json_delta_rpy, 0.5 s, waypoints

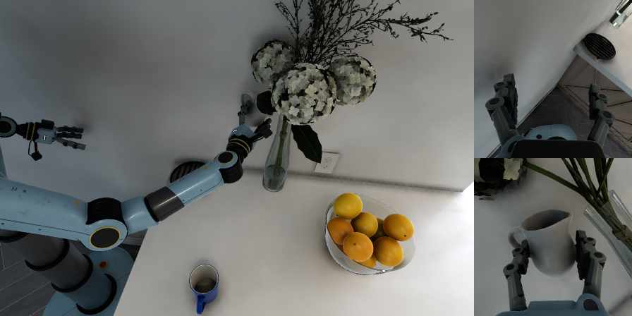R 751 -287 346, 86 50 9, 41 -59 -70, 70. L 288 173 145, 81 -21 -54, -11 -97 21, 104. Camera 284 -757 819, 45 53 -72, 78 -62 3

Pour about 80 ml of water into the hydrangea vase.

{"right": {"position": {"x": -0.4, "y": 0.3, "z": 1.2}, "rotation": {"roll": 0.0, "pitch": -0.1, "yaw": -0.2}, "grip": 0.54}, "left": {"position": {"x": -0.6, "y": 0.1, "z": 0.4}}}
